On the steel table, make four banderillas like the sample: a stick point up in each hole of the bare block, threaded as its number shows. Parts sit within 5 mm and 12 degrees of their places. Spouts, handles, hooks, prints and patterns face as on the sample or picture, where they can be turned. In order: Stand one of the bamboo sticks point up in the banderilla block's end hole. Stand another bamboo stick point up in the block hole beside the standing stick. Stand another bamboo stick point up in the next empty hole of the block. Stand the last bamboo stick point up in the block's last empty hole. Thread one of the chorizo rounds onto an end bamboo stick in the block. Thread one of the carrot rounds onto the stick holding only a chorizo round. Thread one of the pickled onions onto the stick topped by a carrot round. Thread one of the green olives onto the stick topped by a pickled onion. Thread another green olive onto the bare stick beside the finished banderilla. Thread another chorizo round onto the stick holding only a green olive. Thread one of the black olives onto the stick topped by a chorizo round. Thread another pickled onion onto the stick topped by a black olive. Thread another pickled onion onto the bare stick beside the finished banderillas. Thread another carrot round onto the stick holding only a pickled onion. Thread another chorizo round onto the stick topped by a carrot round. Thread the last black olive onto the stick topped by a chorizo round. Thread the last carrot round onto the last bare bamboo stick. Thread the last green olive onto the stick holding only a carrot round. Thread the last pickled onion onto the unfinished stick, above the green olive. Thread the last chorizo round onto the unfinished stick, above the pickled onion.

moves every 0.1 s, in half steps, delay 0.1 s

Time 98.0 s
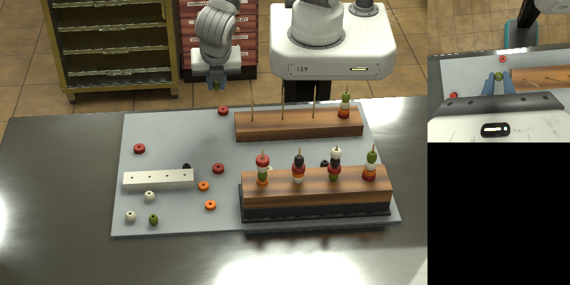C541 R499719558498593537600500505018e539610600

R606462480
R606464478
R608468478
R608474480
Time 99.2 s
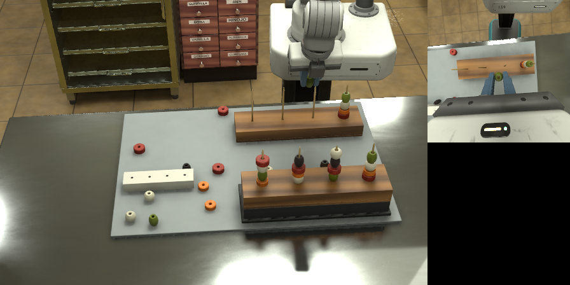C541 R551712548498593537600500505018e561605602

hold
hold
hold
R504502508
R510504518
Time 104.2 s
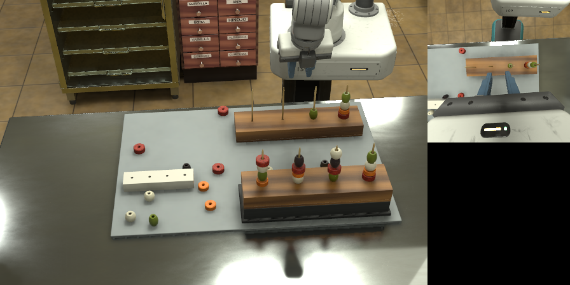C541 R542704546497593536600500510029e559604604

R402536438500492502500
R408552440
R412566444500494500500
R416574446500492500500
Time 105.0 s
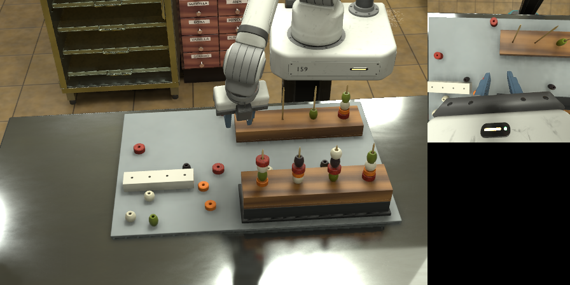C541 R507723524494593537598499518037e540624578

R456578472
R472564480500496500500
R484546490
R492530496498498500500
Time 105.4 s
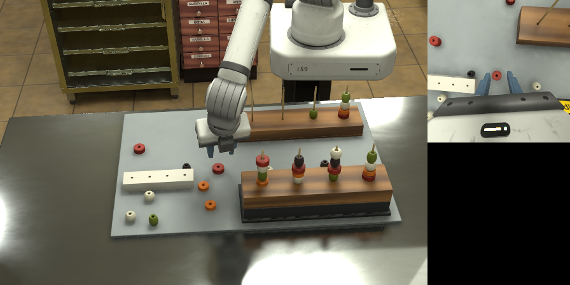C541 R498739518492593537598500521037e534636569

hold
R500504500
hold
hold
hold
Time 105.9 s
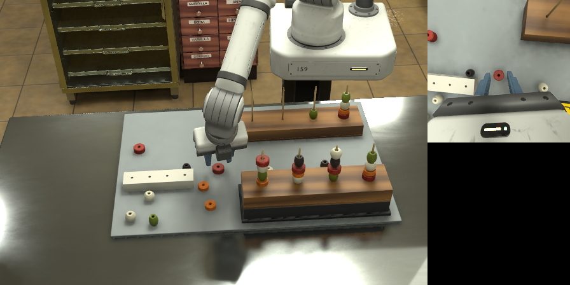C541 R497743517492593536597500522037e533638568

R500506500
R500512500
R500520500
R500522500
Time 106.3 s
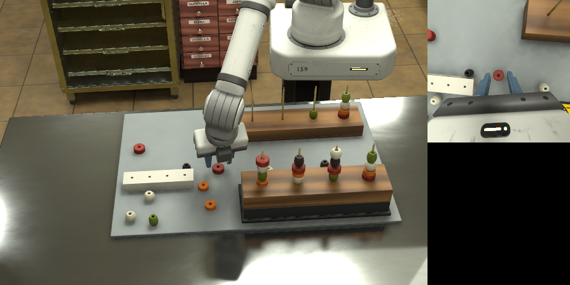C541 R497744517492593536597500522037e533639568

R500522500
R500516500
R500510500
R500506500
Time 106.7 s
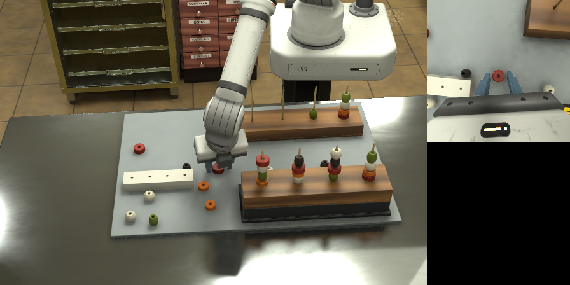C541 R497748517492593536597500522037e532641566

R500504500
hold
R500500502500500500481
hold
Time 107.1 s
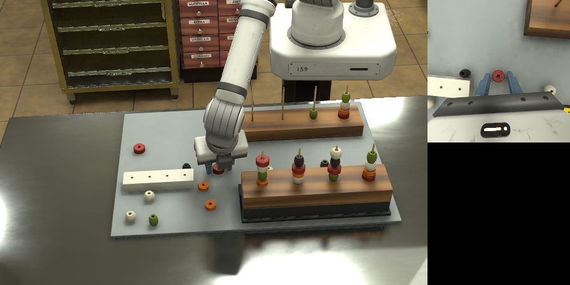C541 R497749517492593536597500522037e532641566

hold
hold
hold
hold
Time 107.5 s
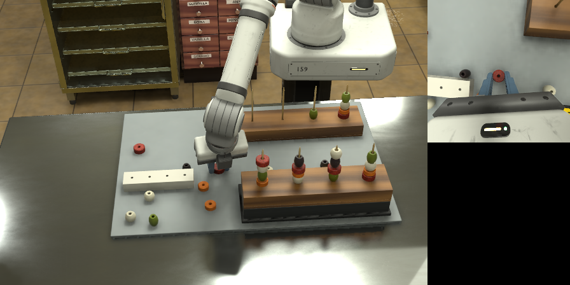C541 R497749517492593536597500522025e532641566

R500498500
R502490500
R506478502
R520466512
R536458520
R556452530
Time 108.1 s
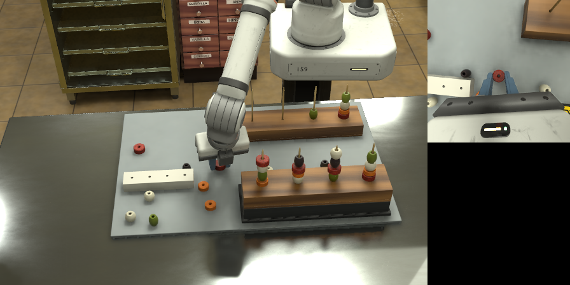C541 R499745518492593536597500522025e533638568

R572448538
R582446544
R584444546
R586446546
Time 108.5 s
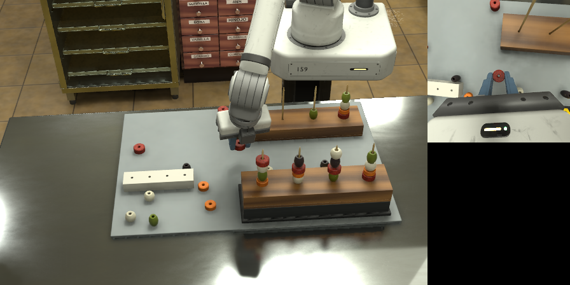C541 R512735525491593535597500523025e542626575

R588448548
R588450548
R586450548
R584452546
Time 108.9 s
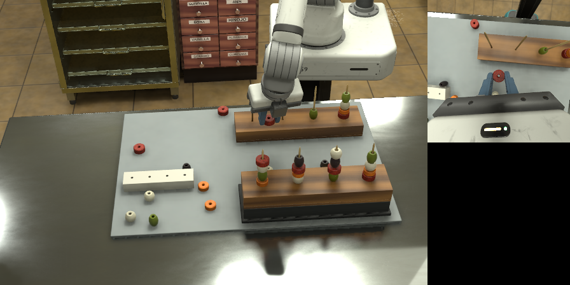C541 R529725534491593535597500522025e552615586

R582454542
R570460536
R556468530
R538480522
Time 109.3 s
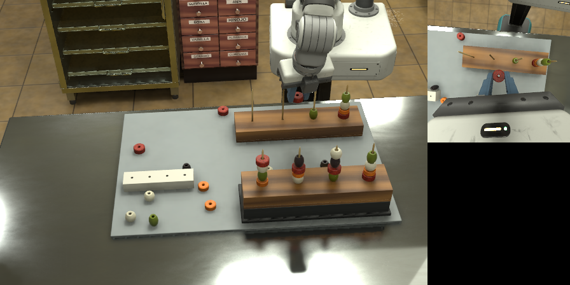C541 R545716543491593535597500522025e560607597

R526486514
R514492508
hold
hold
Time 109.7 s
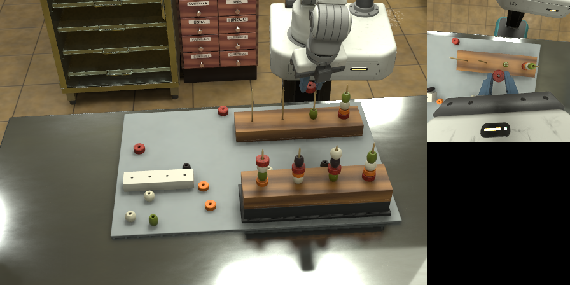C541 R551713546492593536597500522025e562605601

hold
hold
R506502508
R512502520
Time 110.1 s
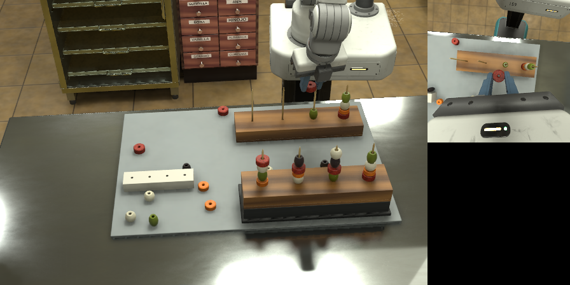C541 R551713546492593536597500522025e562605601

R518506532
R520508536
R516510530
R512510520
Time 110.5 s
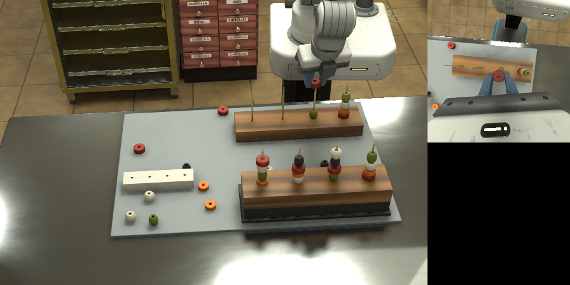C541 R555714552492593536597500522025e563604604

R506512510
R502514504
R500516500
R500518500
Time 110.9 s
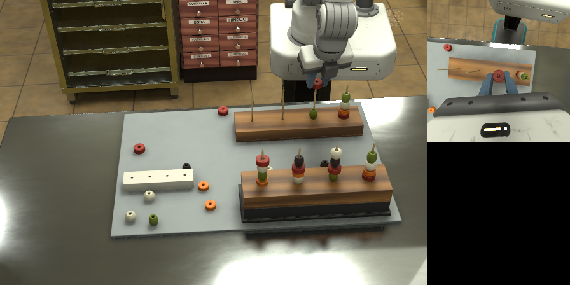C541 R556717554492593536597500522025e564603605

R500524500
R500532500
R498540500
R498548502
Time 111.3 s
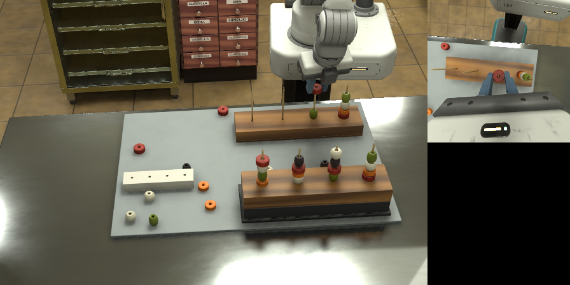C541 R556721554492593536597500522025e564604602

R498554502
R498554502
R500548500
R500540500
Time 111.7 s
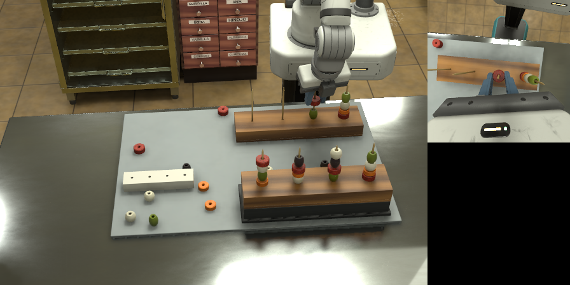C541 R555730554492593536597500522025e563607597

R500530500
R500520502
R500512502
R500510502
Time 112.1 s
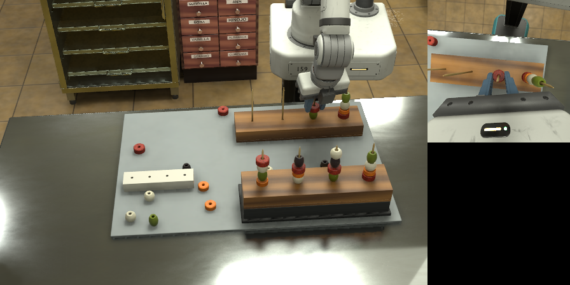C541 R555734554492593536597500522025e563609593

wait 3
R500504502
R500502502500500500511
hold
hold
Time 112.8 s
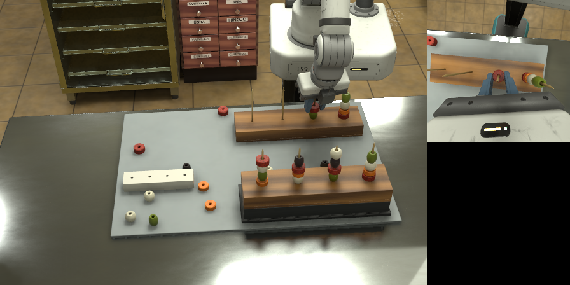C541 R555734554492593536597500522028e563609593

R500500500
R500496500
R500488500
R500478498500498500500
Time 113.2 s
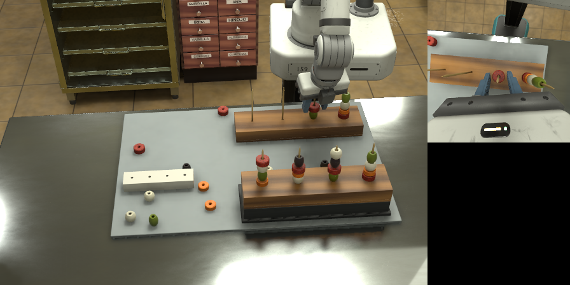C541 R555734554492593536597500522036e563609593

R500474492500492500500
R502478484500484500500
R502486474500474500500
R502494468500466500500
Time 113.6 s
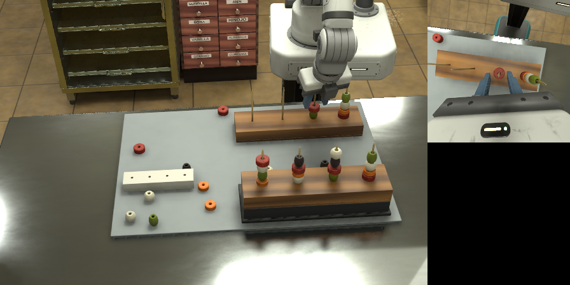C541 R556730552489593535596500529036e564608595

R502498466500462500500
R504500466500460500500
R504502464500460500500
R502504464500460500500
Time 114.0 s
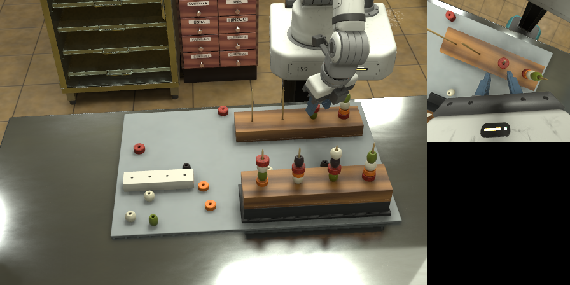C541 R556729545480593531585500553036e566609593

R502504464500460500500
R504506466500460500494
R504506466500460500500
R502508464500458500500
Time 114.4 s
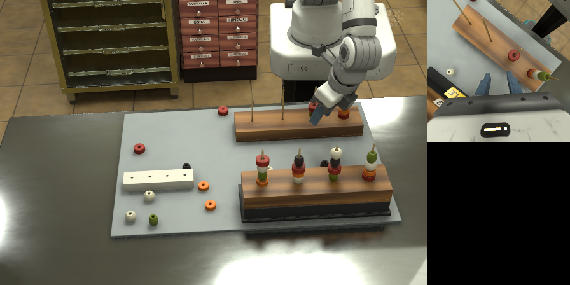C541 R557730538473593525567500575031e568611590

R502508464498458500500
R504508466498460500500
R504508466500460500500
R502508466500460500500
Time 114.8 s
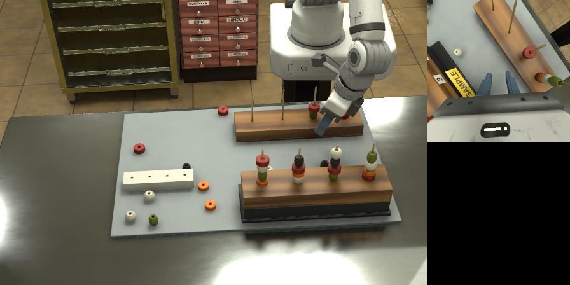C541 R557732531467593516543500590030e570612588

R502510466500460500500
R502510468498460500500
R504512466498460500500
R504514468500460500500
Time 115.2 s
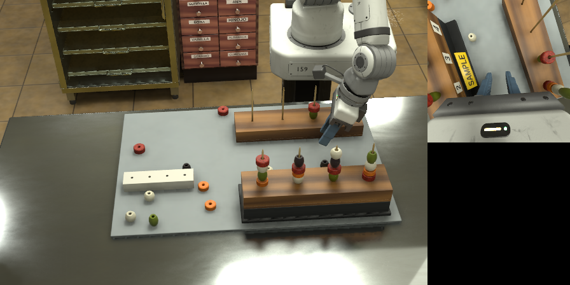C541 R558734524464593506516500599030e572614586

R504516470500460500500
R502516472500462500500
R502516478498468500500
R500514484500474500500
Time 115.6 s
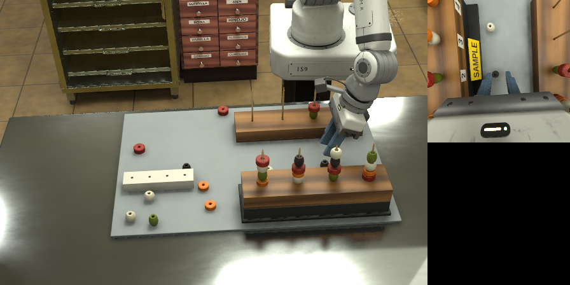C541 R558737518463593496490500599030e572615584

R500512490500482500500
R500508496500488500500
hold
R500502500
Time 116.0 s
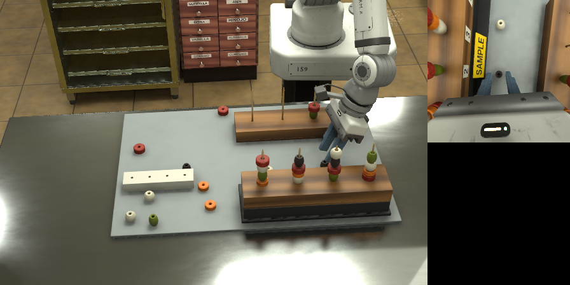C541 R558740517464593492478500598030e572616583

hold
hold
hold
hold
R500508500
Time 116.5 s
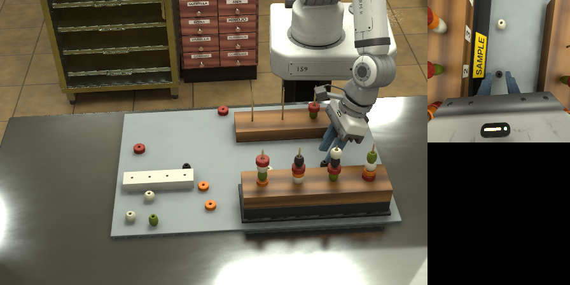C541 R558740517464593492478500598030e572616583

R498516500
R498528498500498500500
R498532498
R500530498
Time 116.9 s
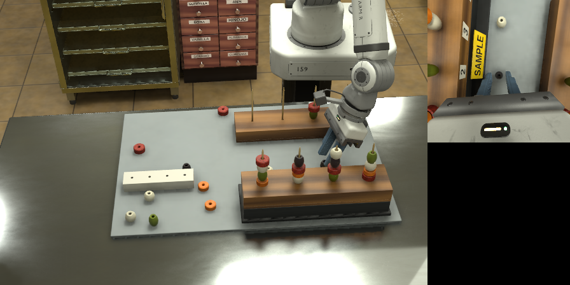C541 R558744516464593492477500597030e572617581

R500524500
R500516500498500500500
R500512500
hold
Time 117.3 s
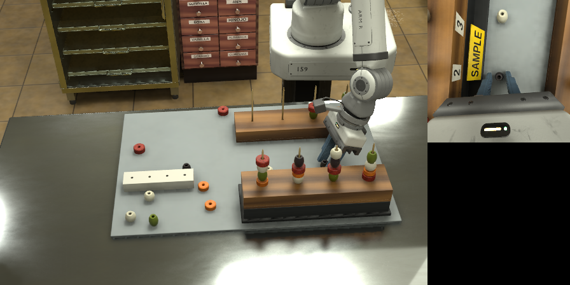C541 R558748516464593491477501597030e573620578

hold
hold
R500498500500500500497
hold
hold
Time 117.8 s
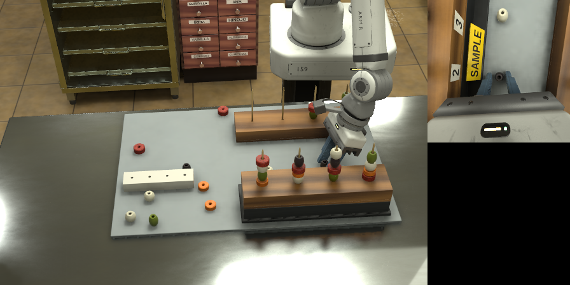C541 R558749516464593491477501597030e573620577

hold
R500500500500500500497
hold
R500500500500500500497
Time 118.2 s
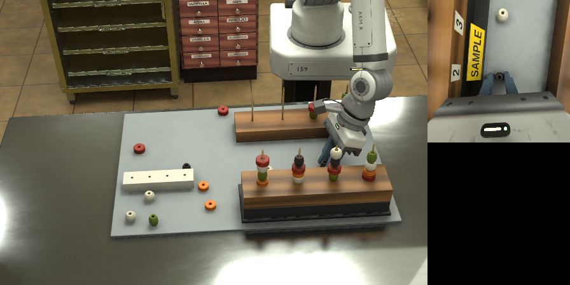C541 R558749516464593491477501597024e573620577

hold
R500500502500500500497
hold
hold
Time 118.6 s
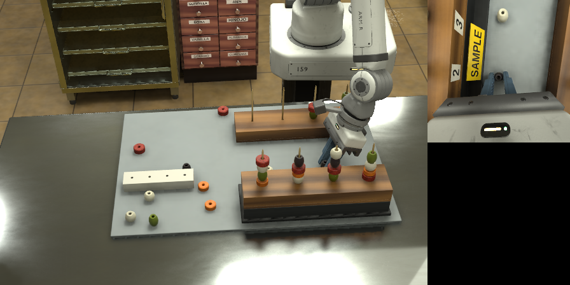C541 R558749516464593491477501597019e573620577

R500500500500500500497
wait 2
R500494500
R500484502
R502470510500498500500
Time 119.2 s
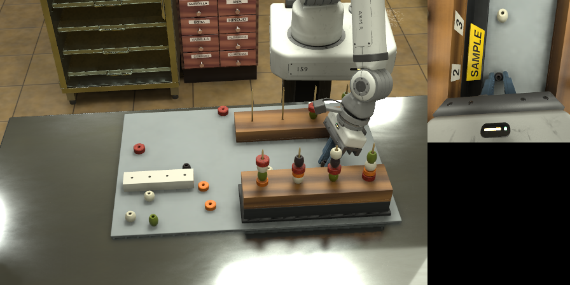C541 R558748516464593491477500597018e573620578

R504456526500492500500
R506442544500486500500
R510430562500482500500
R512426574500478500500
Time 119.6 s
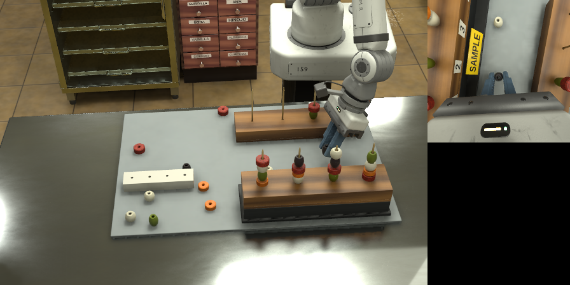C541 R559739522465593489471501596018e572614585

R514424582500476500500
R512426584500478500500
R514428582502478500500
R512436574502480500500
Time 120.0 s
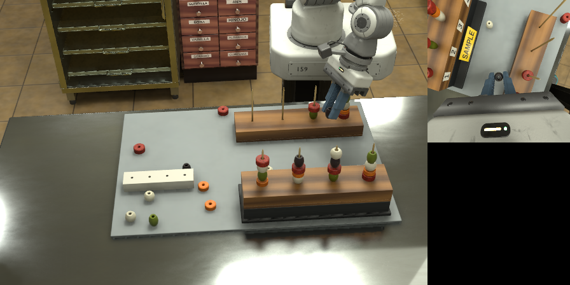C541 R562724538467593483456501590018e571603608

R510448562502484500500
R508462548500488500500
R506474532500492500500
R504484518500494500500
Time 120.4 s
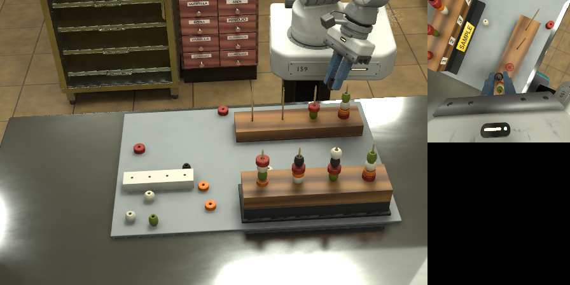C541 R564714550469593479446501584018e569597628

R502494508
R500498502
hold
hold
hold
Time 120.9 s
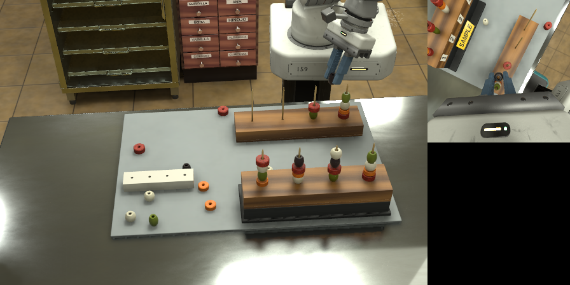C541 R564713552469593479445501583018e568597632

R490502502
R478502506
R464506510
R460508512
R466510510
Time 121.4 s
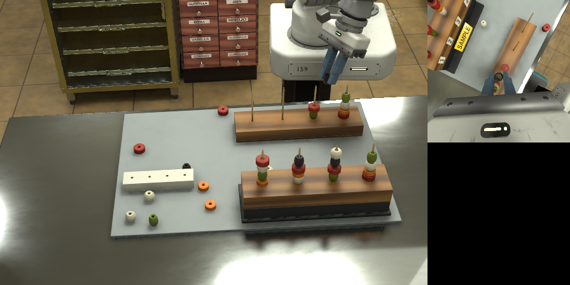C541 R560713553469593479445501583018e567597633

R478508506
R488512504
R496514500
R500516500
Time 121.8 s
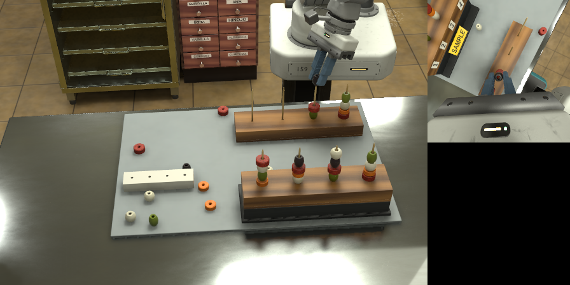C541 R555715554469593479445501583018e567597633

R500518500
R500524502
R500530500
R500540500
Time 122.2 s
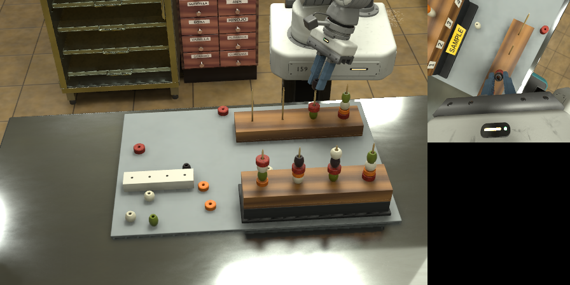C541 R555719554469593479445501583018e567597630

R500548500
R500548502
R500540500
R500528502
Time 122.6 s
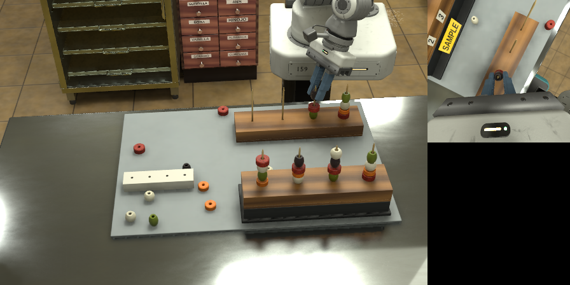C541 R555727554469593479445501583018e568598622

R498518500
R500510500
hold
R500502500
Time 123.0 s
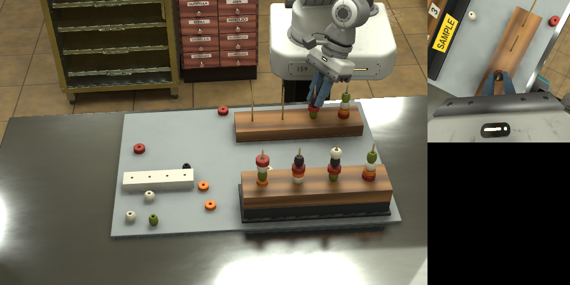C541 R555731554469593479445501583018e568599618

hold
hold
R498500500502500500511
hold
hold
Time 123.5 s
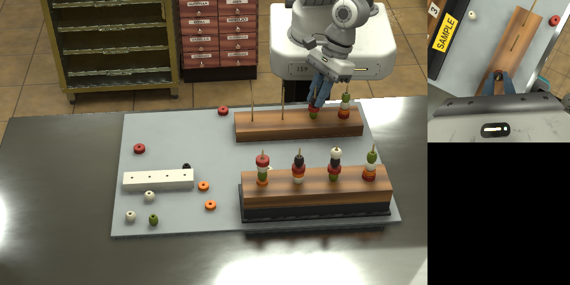C541 R555731554469593479445501583018e568599617

R500500500
R500488500
R498464498
R496446496
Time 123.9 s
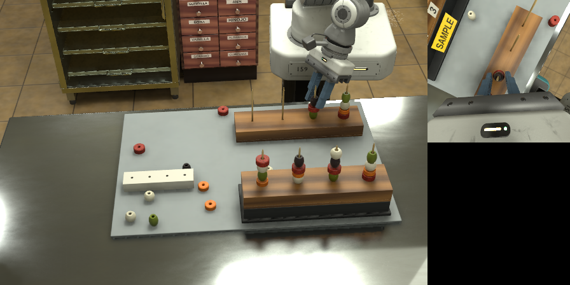C541 R555731554469593480445500583029e568599618

R492444496
R492458494
hold
R498494500
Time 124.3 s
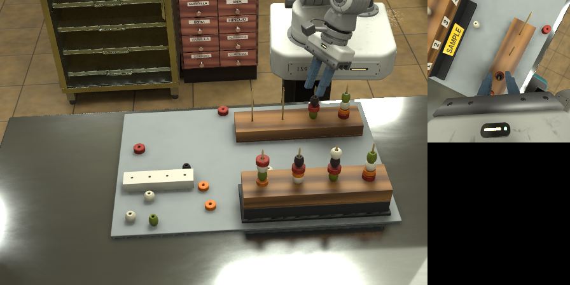C541 R554721553469593479445500583029e567597627

hold
R500500500500500500497
hold
hold
